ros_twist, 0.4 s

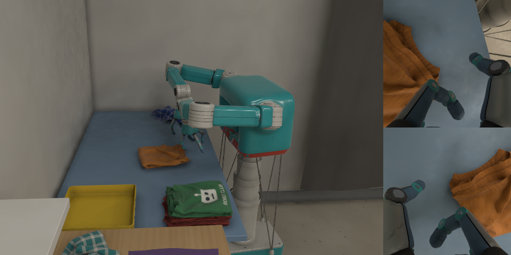R 349 -99 97, 0 0 -100, 95 30 0, 79, tips 0 -52 123, -17 0 79, 0 40 123, -98 0 106. L 316 40 81, -21 -5 -98, -94 -26 22, 78, tips 0 52 123, -17 0 79, 0 -40 123, -98 0 106. Base. Camera 662 1477 786, -21 -90 -38, -98 21 4

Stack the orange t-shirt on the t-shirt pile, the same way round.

right_twist: {linear: {x: 0.029, y: 0.024, z: -0.026}, angular: {x: 0.00, y: 0.00, z: 0.00}}
right_gripper: {position: 0.078}
right_thumb: {thumb_x: 0.000, thumb_y: 0.000, thumb_z: 0.000}
right_index: {index_x: 0.000, index_y: 0.000, index_z: 0.000}
right_middle: {middle_x: 0.000, middle_y: 0.000, middle_z: 0.000}
right_ring: {ring_x: 0.000, ring_y: 0.000, ring_z: 0.000}
left_twist: {linear: {x: 0.052, y: 0.020, z: -0.004}, angular: {x: 0.04, y: -0.19, z: 0.00}}
left_gripper: {position: 0.079}
left_thumb: {thumb_x: 0.000, thumb_y: 0.000, thumb_z: 0.000}
left_index: {index_x: 0.000, index_y: 0.000, index_z: 0.000}
left_middle: {middle_x: 0.000, middle_y: 0.000, middle_z: 0.000}
left_ring: {ring_x: 0.000, ring_y: 0.000, ring_z: 0.000}
cmd_vel: {linear: {x: 0.000, y: 0.000}, angular: {z: 0.000}}
